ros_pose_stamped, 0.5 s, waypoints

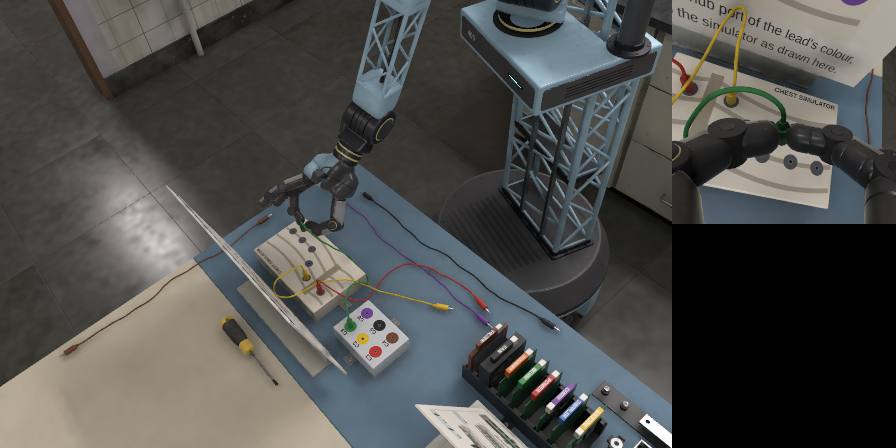R 726 218 141, 71 18 -68, 46 -85 26, 4, tips 0 -16 158, 30 95 176, 0 12 161, -30 94 176. Base. Camera 817 1086 1157, -12 -63 -77, -93 34 -13
pose: {position: {x: 0.7257, y: 0.2179, z: 0.1412}, orientation: {x: 0.875, y: 0.272, z: 0.399, w: 0.023}}
gripper: {position: 0.0039}
thumb: {thumb_x: 0.0000, thumb_y: -0.0156, thumb_z: 0.1583}
index: {index_x: 0.0303, index_y: 0.0948, index_z: 0.1762}
middle: {middle_x: 0.0000, middle_y: 0.0116, middle_z: 0.1608}
ring: {ring_x: -0.0303, ring_y: 0.0939, ring_z: 0.1763}
base: {forward: 0.0000, left: 0.0000, turn_left: 0.000}

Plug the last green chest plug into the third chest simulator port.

pose: {position: {x: 0.7370, y: 0.2483, z: 0.1031}, orientation: {x: 0.878, y: 0.134, z: 0.459, w: -0.036}}
gripper: {position: 0.0005}
thumb: {thumb_x: 0.0000, thumb_y: -0.0026, thumb_z: 0.1502}
index: {index_x: 0.0303, index_y: 0.0947, index_z: 0.1763}
middle: {middle_x: 0.0000, middle_y: -0.0094, middle_z: 0.1469}
ring: {ring_x: -0.0303, ring_y: 0.0946, ring_z: 0.1760}
